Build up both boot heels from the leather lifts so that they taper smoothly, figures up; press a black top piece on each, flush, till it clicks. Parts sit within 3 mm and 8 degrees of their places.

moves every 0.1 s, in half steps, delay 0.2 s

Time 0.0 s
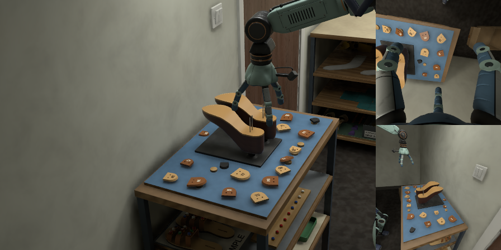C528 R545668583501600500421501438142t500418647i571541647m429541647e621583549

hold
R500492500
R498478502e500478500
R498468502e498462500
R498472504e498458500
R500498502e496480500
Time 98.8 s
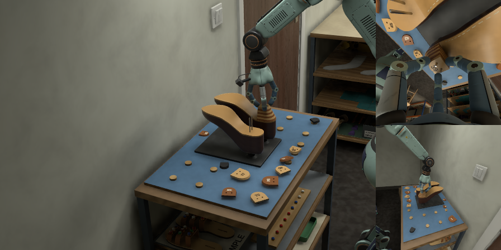C528 R558706668511599494506506600037t500473646i522512645m476513645e613591639

R492460510500506500500t500499501
R481442525502518500500
R461448549506536502500
R442470574508556502500
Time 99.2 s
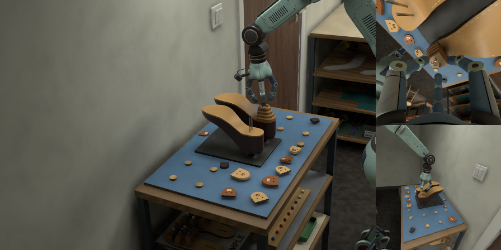C528 R557699670510599494510505599042t500471646i525514646m475514646e615590639

R429490590508570504500
R425500596508574504500
R425508598508578506500
R427518596508576506500
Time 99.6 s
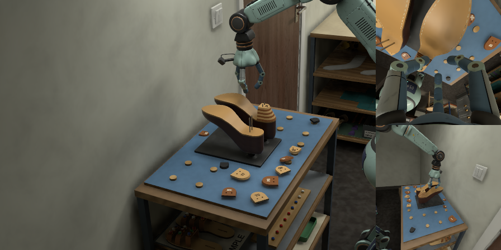C528 R544693686506600496551501586042t500471647i525514647m475514646e610596644

R430542588506568506500
R440576578506558506500
R458602555504540504500
R477616529502520504500
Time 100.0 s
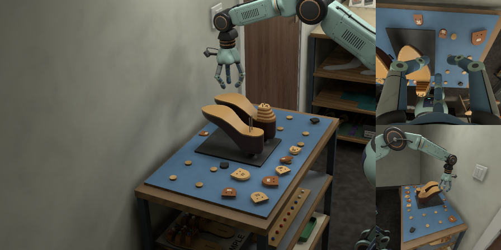C528 R527702707501600498590500544042t500471647i525514647m475514646e596620659

R490622510502508502500
R498616502
R498596500
R500562500
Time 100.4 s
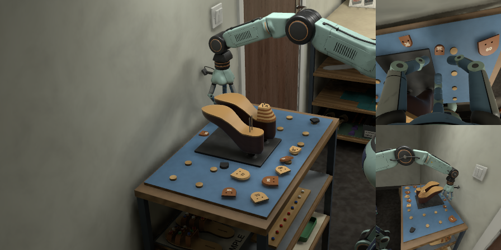C528 R524724711501600499594500535042t500471647i525514647m475514646e591633663

R500528500
hold
R500502500
hold
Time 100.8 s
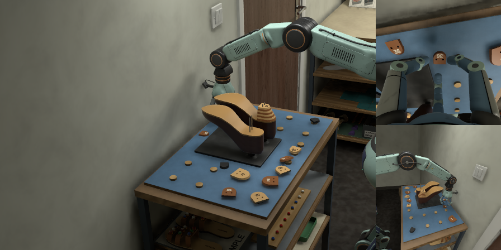C528 R524736711500600499594500535042t500471647i525514647m475514646e589640664

hold
R504502498498500498500
R510506496496502494500
R516512494492502492500
R518516489492502490500
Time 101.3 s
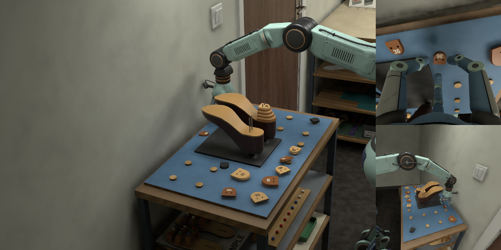C528 R524736711501600499594500535042t500471647i525514647m475514646e589640664

R516522492494502492500
R510524494496502494500
R506522496
R502516498
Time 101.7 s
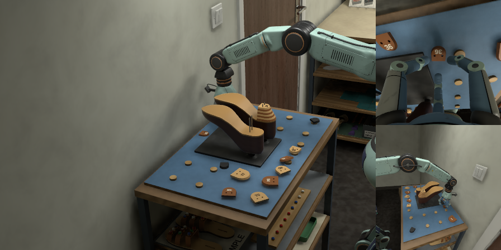C528 R528739709507600494594496534042t500471647i525514647m475514646e589644665

R500506500
R500502500
Rt500507500i495497500m505498500
Rt500503500i498499500m501500500
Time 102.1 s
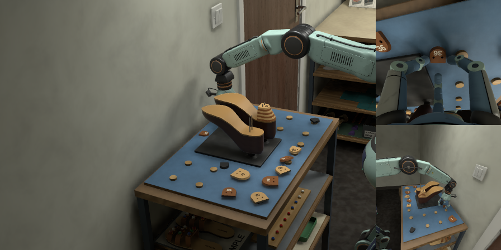C528 R529743709508599493594495533042t500471647i525514647m475514646e588646666

Rt500505498i494497498m506497498
Rt500506500i496498500m504498500
Rt500505500
Rt500504501i497499501m502499501
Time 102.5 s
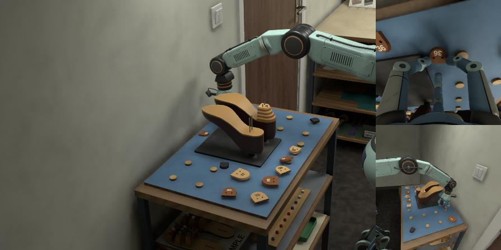C528 R529743708508599493594495533034t500476646i522512646m478513646e588646666

Rt500499500i499499500m503498500
Rt500499500i501500500m504498500
Rt500504499i496497499m502498499
Rt500506498i494496497m503498498
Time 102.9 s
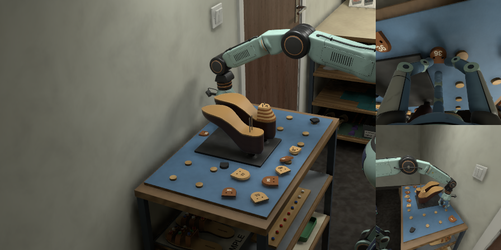C528 R529743708508599493594495533026t500480647i519511647m482511646e588646666

hold
hold
hold
Ri496495498
